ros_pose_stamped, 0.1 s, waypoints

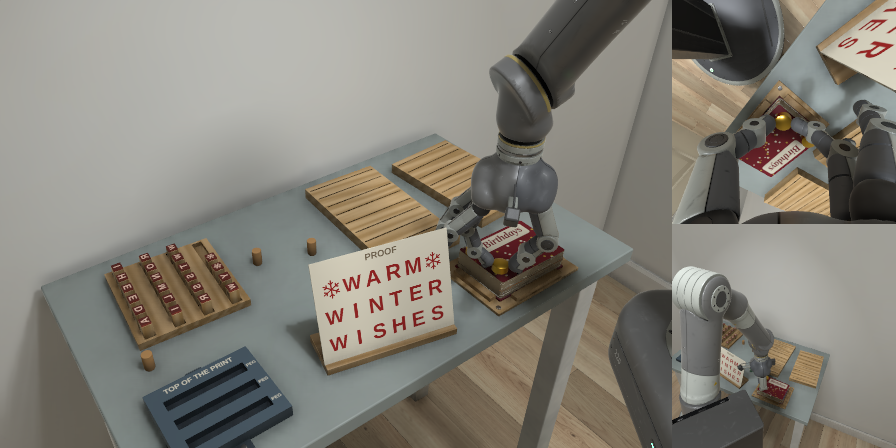R 246 -282 74, 0 0 -100, 97 -26 0, 20, tips 0 -24 176, 30 98 175, 0 20 178, -30 97 175. Base. Camera 445 464 692, 5 -80 -60, -100 -4 -2
pose: {position: {x: 0.2465, y: -0.2824, z: 0.0744}, orientation: {x: -0.793, y: -0.609, z: 0.001, w: 0.000}}
gripper: {position: 0.0202}
thumb: {thumb_x: 0.0000, thumb_y: -0.0238, thumb_z: 0.1756}
index: {index_x: 0.0303, index_y: 0.0983, index_z: 0.1747}
middle: {middle_x: 0.0000, middle_y: 0.0197, middle_z: 0.1775}
ring: {ring_x: -0.0303, ring_y: 0.0972, ring_z: 0.1748}
base: {forward: 0.0000, left: 0.0000, turn_left: 0.000}

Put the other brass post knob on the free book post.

pose: {position: {x: 0.2464, y: -0.2827, z: 0.0708}, orientation: {x: -0.793, y: -0.609, z: 0.001, w: -0.001}}
gripper: {position: 0.0056}
thumb: {thumb_x: 0.0000, thumb_y: -0.0184, thumb_z: 0.1740}
index: {index_x: 0.0303, index_y: 0.0959, index_z: 0.1758}
middle: {middle_x: 0.0000, middle_y: 0.0117, middle_z: 0.1755}
ring: {ring_x: -0.0303, ring_y: 0.0954, ring_z: 0.1764}
base: {forward: 0.0005, left: 0.0000, turn_left: -0.001}
